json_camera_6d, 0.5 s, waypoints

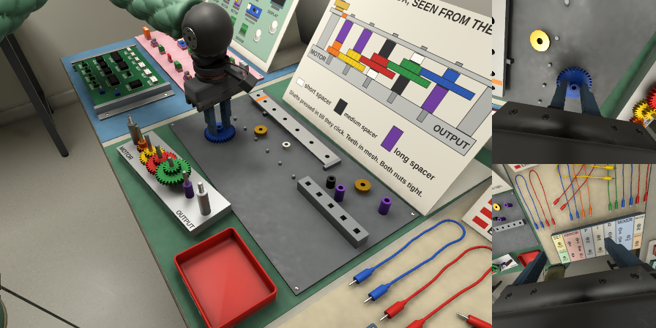R 235 79 194, 4 72 70, 51 59 -63, 110. L -57 -82 750, 4 71 70, -76 47 -44, 25. Camera 485, -4 -72 -70
{"right": {"position": [0.235, 0.079, 0.194], "rotation": [0.861, -0.380, 0.338, 0.507, 0.586, -0.633], "gripper": 0.110}, "left": {"position": [-0.057, -0.082, 0.750], "rotation": [0.645, 0.514, -0.565, -0.763, 0.474, -0.440], "gripper": 0.025}}

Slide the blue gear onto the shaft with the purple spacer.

{"right": {"position": [0.236, 0.079, 0.195], "rotation": [0.861, -0.379, 0.339, 0.507, 0.586, -0.632], "gripper": 0.110}, "left": {"position": [-0.058, -0.091, 0.741], "rotation": [0.645, 0.515, -0.565, -0.763, 0.473, -0.441], "gripper": 0.000}}
